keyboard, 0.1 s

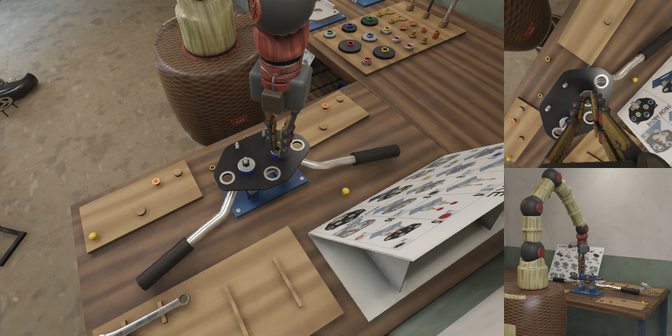R 27 429 362, 0 100 0, 93 0 -37, 13. Camera 1422, -6 82 57, 100 7 0

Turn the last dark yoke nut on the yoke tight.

> e12 x9
